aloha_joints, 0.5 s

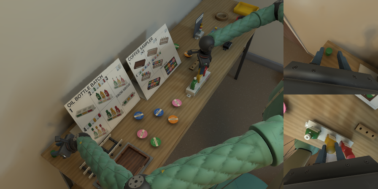R joints 45 65 -70 124 63 -83 -156, 565 -315 121, 0 0 -100, 57 -82 0, 26. L joints 70 49 -101 72 19 -36 -90, 1001 524 70, 76 24 -61, 30 -96 0, 44. Torso joints 859. Base. Camera 280 895 1270, 33 -57 -75, -87 -50 -1
[1.221, 0.856, -1.768, 1.250, 0.336, -0.630, -1.574, 0.40, 0.785, 1.126, -1.216, 2.170, 1.091, -1.451, -2.729, 0.24, 0.859, 0.000, 0.000, 0.000]

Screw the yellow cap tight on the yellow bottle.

[1.222, 0.856, -1.768, 1.252, 0.338, -0.630, -1.575, 0.40, 0.713, 1.116, -1.131, 2.172, 1.076, -1.473, -1.786, 0.00, 0.858, 0.000, 0.000, 0.000]
